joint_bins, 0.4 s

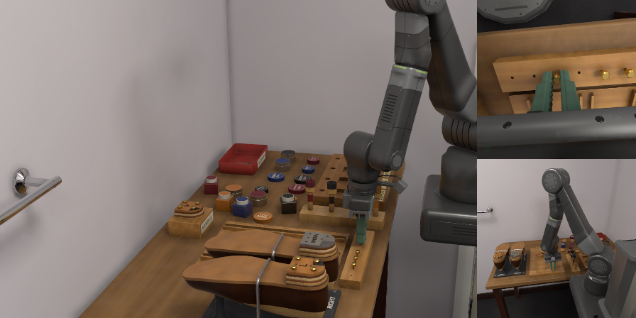R joints -53 42 120 0 19 54, 302 216 43, 0 0 -100, 0 100 0, 9. Torso joints 489. Base. Camera 128 1652 783, 30 -89 -35, -95 -30 -4

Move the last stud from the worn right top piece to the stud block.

128 128 128 129 127 127 139 128 128 128 128
